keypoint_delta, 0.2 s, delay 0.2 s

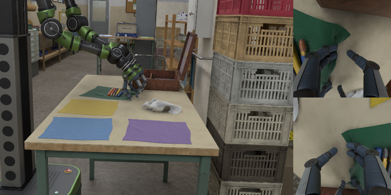R -52 414 1674, 17 99 0, -96 17 21, 22, tips 0 -20 145, 12 19 147, -12 19 147. L -30 414 1826, 17 99 0, 98 -17 -5, 23, tips 0 20 145, 12 -20 147, -12 -19 147. Base. Camera 1286, 1 25 97, 100 -5 0

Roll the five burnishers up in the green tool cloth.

R506500498496500501505499500t500500500i500500500m500500500 L509500498499500500499500501t500500500i500501500m500500500 B500500500
